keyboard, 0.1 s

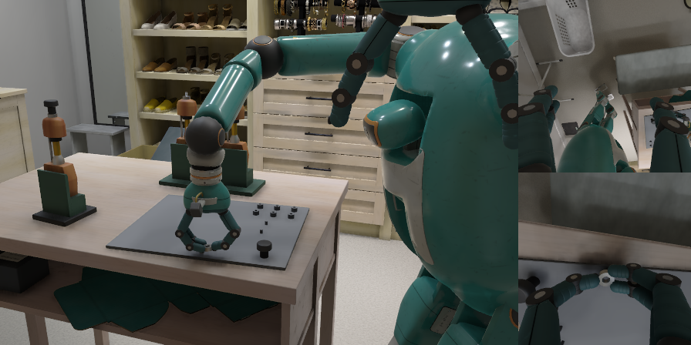R -99 445 871, 0 100 0, -99 0 11, 11, tips 0 -15 128, 12 12 130, -12 14 131. L 142 85 417, 1 100 0, -87 1 49, 126, tips 0 75 145, 12 -74 147, -12 -74 147. Base. Camera 466, 0 31 95, 100 0 0

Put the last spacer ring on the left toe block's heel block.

R> r17 w9 x11
